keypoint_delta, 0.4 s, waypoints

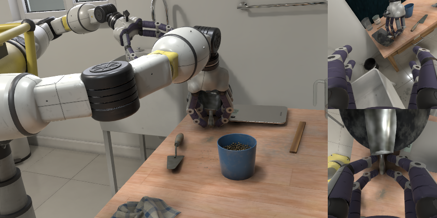R 129 549 1287, 4 95 30, 99 0 -15, 30, tips 30 -28 235, 29 28 234, -29 28 234, -29 -28 234. L -70 335 1611, 68 49 -54, -73 37 -57, 202, tips 29 117 235, 29 -117 235, -29 -117 235, -29 117 234. Camera 583, -4 36 93, 100 10 0

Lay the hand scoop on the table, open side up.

R501504504505500495492500497t500505500i500495500m500496500r500504500 L500501500i500500500m500500500
